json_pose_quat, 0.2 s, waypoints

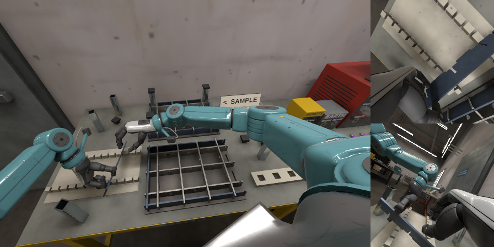R 525 -34 148, 3 61 -79, 46 69 55, 21, tips 15 29 124, 21 65 125, 4 65 125. L 457 41 83, -46 -73 -51, -1 -57 82, 20, tips 17 -23 106, 17 -70 107, 6 -44 63. Base. Head -31 44. Camera 111 -42 607, 62 -37 -70, -51 -86 0
{"right": {"position": [0.525, -0.034, 0.148], "rotation": [0.064, -0.229, -0.918, -0.317], "gripper": 0.021, "thumb": [0.015, 0.029, 0.124], "index": [0.021, 0.065, 0.125], "middle": [0.004, 0.065, 0.125]}, "left": {"position": [0.457, 0.041, 0.083], "rotation": [0.450, 0.861, -0.112, -0.208], "gripper": 0.020, "thumb": [0.017, -0.023, 0.106], "index": [0.017, -0.070, 0.107], "middle": [0.006, -0.044, 0.063]}, "base": [0.000, 0.000, 0.000], "head": [-0.537, 0.769]}

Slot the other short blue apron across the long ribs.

{"right": {"position": [0.526, -0.019, 0.128], "rotation": [0.062, -0.230, -0.918, -0.317], "gripper": 0.022}, "left": {"position": [0.457, 0.042, 0.084], "gripper": 0.005, "thumb": [0.019, -0.045, 0.097], "index": [0.021, -0.049, 0.098]}, "head": [-0.535, 0.769]}
